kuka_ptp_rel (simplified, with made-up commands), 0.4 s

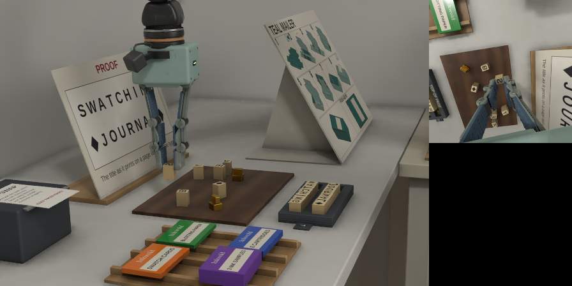R joints -21 46 -1 76 1 58 95, 589 205 76, 0 0 -100, 97 26 -1, 17. Torso joints 317. Camera -37 1144 377, 49 -84 -24, -87 -49 -3

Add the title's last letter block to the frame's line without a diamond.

PTP_REL {A1 0.84, A2 -11.65, A3 -1.09, A4 20.64, A5 0.73, A6 -8.83, A7 0.36}
GRIP(11.2)
